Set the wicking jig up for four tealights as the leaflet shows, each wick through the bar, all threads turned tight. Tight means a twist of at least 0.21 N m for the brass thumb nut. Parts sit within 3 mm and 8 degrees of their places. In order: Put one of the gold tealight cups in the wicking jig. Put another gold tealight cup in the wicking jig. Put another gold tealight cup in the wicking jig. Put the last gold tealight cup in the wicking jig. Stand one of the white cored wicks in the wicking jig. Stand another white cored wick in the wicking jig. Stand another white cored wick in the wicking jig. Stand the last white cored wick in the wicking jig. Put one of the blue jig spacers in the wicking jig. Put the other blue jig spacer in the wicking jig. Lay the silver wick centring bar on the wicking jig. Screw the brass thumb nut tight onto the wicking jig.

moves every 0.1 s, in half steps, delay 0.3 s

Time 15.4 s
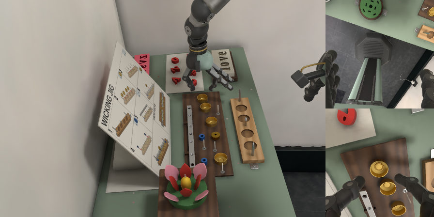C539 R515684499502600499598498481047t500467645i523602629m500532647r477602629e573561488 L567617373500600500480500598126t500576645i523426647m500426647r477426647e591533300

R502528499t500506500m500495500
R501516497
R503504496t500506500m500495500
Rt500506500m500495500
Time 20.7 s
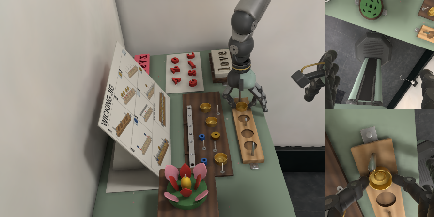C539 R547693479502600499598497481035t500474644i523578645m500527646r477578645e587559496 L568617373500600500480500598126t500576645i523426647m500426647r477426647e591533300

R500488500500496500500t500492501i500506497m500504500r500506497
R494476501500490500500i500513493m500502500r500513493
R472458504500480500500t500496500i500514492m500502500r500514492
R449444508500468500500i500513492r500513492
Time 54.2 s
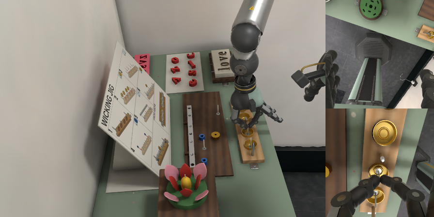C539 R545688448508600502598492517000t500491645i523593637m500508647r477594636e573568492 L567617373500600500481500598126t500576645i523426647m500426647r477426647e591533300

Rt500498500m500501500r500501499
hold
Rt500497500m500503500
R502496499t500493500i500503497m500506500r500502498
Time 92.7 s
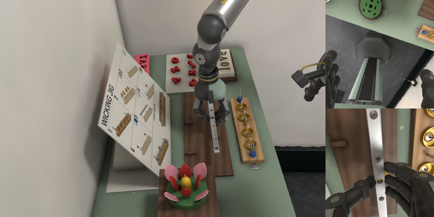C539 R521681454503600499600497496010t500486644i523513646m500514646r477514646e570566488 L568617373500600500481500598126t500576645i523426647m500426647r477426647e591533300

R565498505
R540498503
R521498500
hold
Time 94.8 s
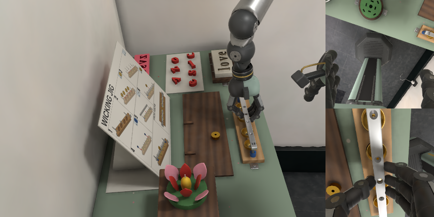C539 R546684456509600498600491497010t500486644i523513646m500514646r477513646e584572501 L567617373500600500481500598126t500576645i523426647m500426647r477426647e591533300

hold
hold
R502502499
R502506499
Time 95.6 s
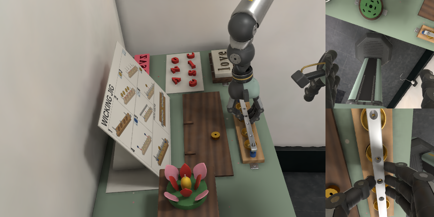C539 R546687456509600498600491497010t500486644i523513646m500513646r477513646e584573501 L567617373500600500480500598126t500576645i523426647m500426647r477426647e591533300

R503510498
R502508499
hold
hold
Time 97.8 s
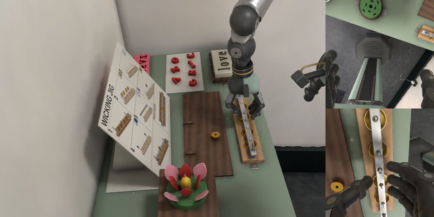C539 R545680456507600498600493497022t500480644i523520646m500519646r477519646e586571501 L567617373500600500480500598126t500576645i523426647m500426647r477426647e591533300

R498492497501500502500
hold
hold
hold
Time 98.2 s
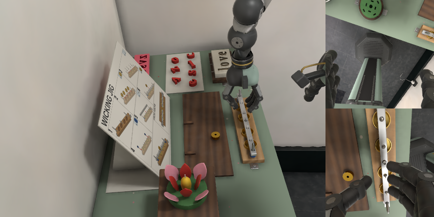C539 R542673455503600500600497497024t500478645i523520646m500520646r477520646e588568501 L567617373500600500480500598126t500576645i523426647m500426647r477426647e591533300

Rt500497501i500505502m500503501r500505501
Rt500485504i500519504m500516504r500519504
Rt500469505i500547502m500535505r500547502
Rt500454501i500565490m500546500r500565490
Rt500457496i500558484m500540496r500558484
Rt500471495
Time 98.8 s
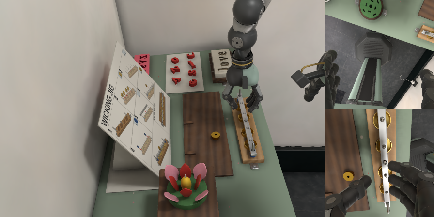C539 R542673455502600500600498497031t500475646i523525648m500524648r477525648e588567500 L567617373500600500480500598126t500576645i523426647m500426647r477426647e591533300

Rt500484495i500515491r500516490
Ri500508493r500510492
Rt500497499i500506495r500508493
R502498499500502500500t500502499i500507494m500497500r500506495
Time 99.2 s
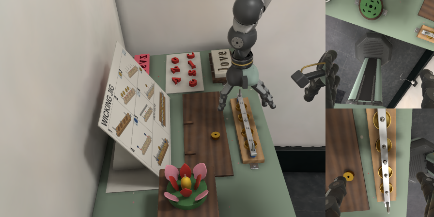C539 R542673455502600500600498497122t500431647i523592638m500570648r477592638e588567500 L567617373500600500480500598126t500576645i523426647m500426647r477426647e591533300

R499500498500508500500t500506500m500493500
R498502497500512500500t500509500m500490500
R496502497500514500500t500510500m500490500
R494504497501518502500t500510499m500490499
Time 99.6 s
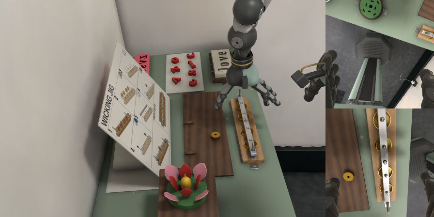C539 R542673455502600500600498496126t500425645i523600631m500573647r477602630e588567500 L567617373500600500480500598126t500576645i523426647m500426647r477426647e591533300

R488506495501522502500t500508499m500489499
R484508493500524500500t500506500m500489500
R483510491500524500500t500506500m500489500
R481512490500526500500t500507500m500489501
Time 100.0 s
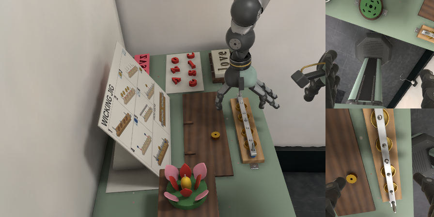C539 R541674455502600500599498485106t500437646i523602629m500560647r477603629e586567500 L567617373500600500480500598126t500576645i523426647m500426647r477426647e591533300

R481512490498526501500t500508499m500488500
R479510491498526501500t500509500m500488500
R480510493500528500500t500509500m500488500
R479512491501530502500t500509500m500489500
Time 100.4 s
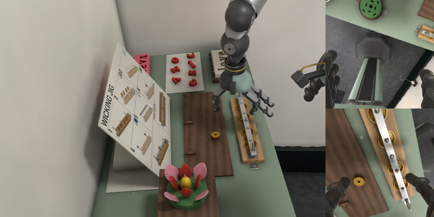C539 R537677454502600500594498467086t500443645i523602629m500547647r477603629e582567497 L567617373500600500480500598126t500576645i523426647m500426647r477426647e591533300

R478514489501528502500t500509500m500489500
R478512489500530500500t500509500m500495500
R478512489498530501500t500509500m500496500
R477512492498530501500t500510500
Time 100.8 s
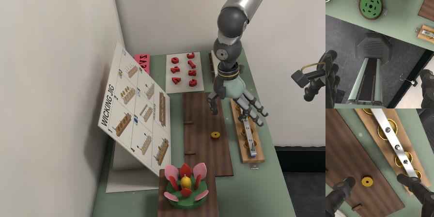C539 R532680452502600499585498448064t500452645i523602629m500534647r477603629e577567494 L567617373500600500480500598126t500576645i523426647m500426647r477426647e591533300

R479514491500530500500t500511500
R478512489501530502500t500502499m500495499
R479512491501530502500t500510498i500497503m500482495r500496503
R483510494500528500500t500502500i500500499m500500499r500499500
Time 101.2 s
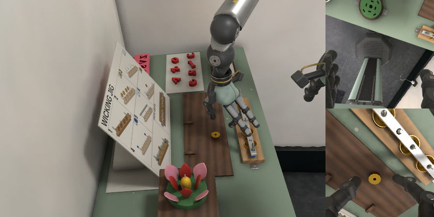C539 R526683451502600498571498430048t500462645i523602629m500528647r477603629e572568491 L567617373500600500480500598126t500576645i523426647m500426647r477426647e591533300

R490506494500526500500t500502500i500500499m500501500r500501499
R495502496500518500500t500502500m500509502
Rt500502500i500502499
Ri500500501
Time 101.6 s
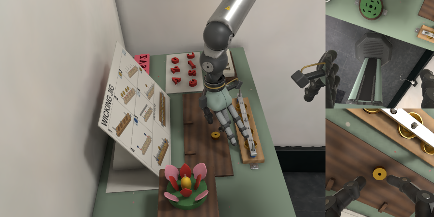C539 R521686449501600498554498416029t500470644i523601631m500517644r477600631e567570488 L567617373500600500480500598126t500576645i523426647m500426647r477426647e591533300

Ri500500501
hold
R503504498
R503516496i500501499
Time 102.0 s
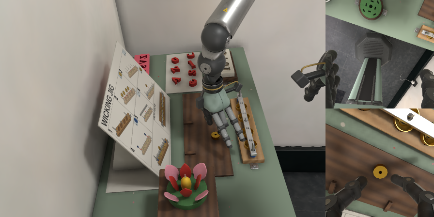C539 R520686449501600498547498412037t500471645i523604628m500525646r477603629e567570488 L567617373500600500480500598126t500576645i523426647m500426647r477426647e591533300

R502526495
R502530495499502503500
R503526496t500503500i500501499m500497500
R503516498t500504500m500496500
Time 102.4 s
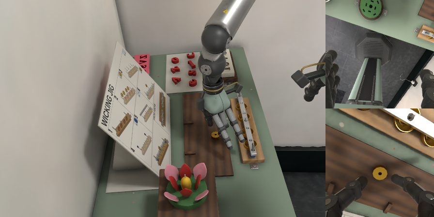C539 R520688449501600498547498412037t500472645i523601630m500526646r477603629e566571487 L568617373500600500480500598126t500576645i523426647m500426647r477426647e591533300

R502506499t500504500
R502502499t500504500m500496500
Rt500504500m500496500
Rt500504500m500496500
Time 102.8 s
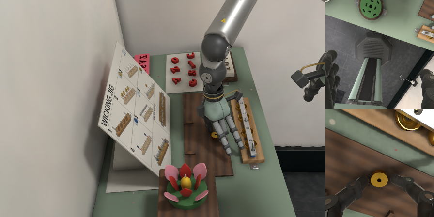C539 R520694448500600498546498411033t500473645i523601631m500524646r477603629e564574487 L567617373500600500480500598126t500576645i523426647m500426647r477426647e591533300

R503494498t500504500m500496500
R503488498t500501500m500498500
R503480501t500503499i500500499m500493498r500497503e507496505
R503468501t500506498i500497503m500488496r500494505e510494506
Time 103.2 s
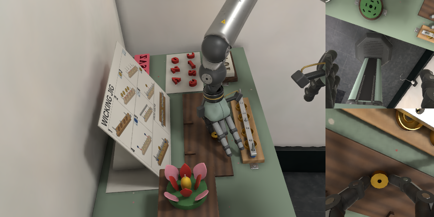C539 R520694448500600498546498411026t500477645i523601631m500520646r477603629e564574486 L567617373500600500481500598126t500576645i523426647m500426647r477426647e591533300

R503466498t500508497i500494505m500487495r500494505e509490504
R503472498t500509497i500493505m500487495r500494505e504490500
R502482499i500493505m500488496r500494505e502494499
R502490499i500494504r500494505e499498498
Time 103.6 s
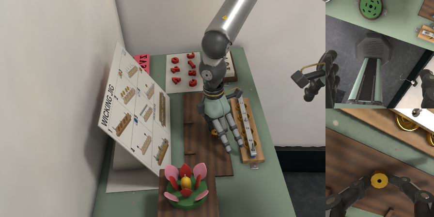C539 R520691449500600498546498411024t500478645i523599633m500519646r477601631e566573488 L567617373500600500480500598126t500576645i523426647m500426647r477426647e591533300

Ri500493504r500493505e498498497
hold
Ri500494504
R504490500500494500500i500494503r500496502
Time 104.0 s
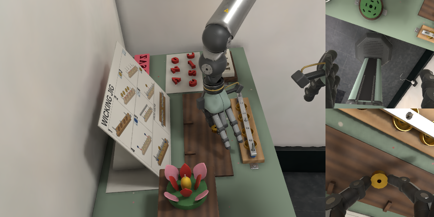C539 R520687448500600498547498411023t500478644i523591638m500518646r477594636e567571488 L567617373500600500480500598126t500576645i523426647m500426647r477426647e591533300

R510478501502482499500
R519474505502472499500i500498501r500496502
R527478508500466500500i500497501r500495502
R534486508499464498500
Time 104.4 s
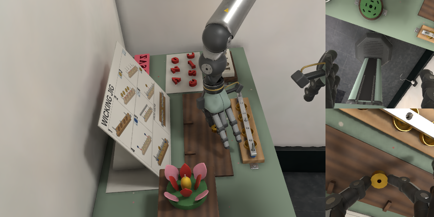C539 R520686448500600498548498412023t500478644i523584642m500519646r477588640e567571488 L567617373500600500480500598126t500576645i523426647m500426647r477426647e591533300

R538494511501462497500r500495502
R538496511502462499500i500498501r500495502
R538498511500464500500e523508521
R541498511500464500500e526508522
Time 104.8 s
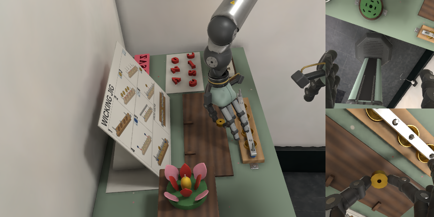C539 R526682450502600498567497426023t500478644i523580644m500519646r477582643e572568491 L568617373500600500480500598126t500576645i523426647m500426647r477426647e591533300

R539498512502462499500e521506518
R538496511502462499500
R540496510502462499500
R537498509502464499500
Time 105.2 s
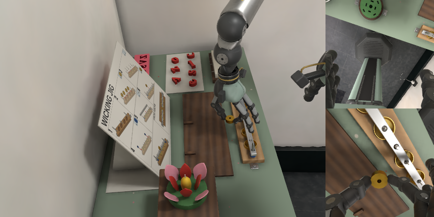C539 R534682453503600499585497447023t500478644i523578645m500519646r477578645e577569495 L567617373500600500480500598126t500576645i523426647m500426647r477426647e591533300

R538498511502464499500
R531498510502466499500
R522496506502470499500
R514498501502478499500
